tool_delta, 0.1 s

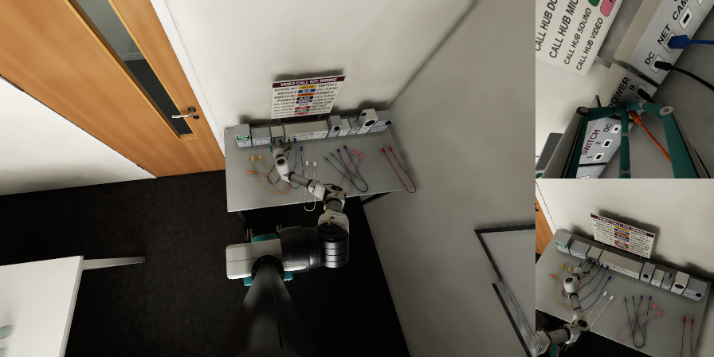R 50 1146 735, -12 43 89, 5 90 -43, 0, tips 0 -1 198, 8 4 200, -8 4 199. Base. Camera 1203, 0 93 36, 100 0 0

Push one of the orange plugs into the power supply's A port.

R500497504t500501500i495499499m505498498 B500500500
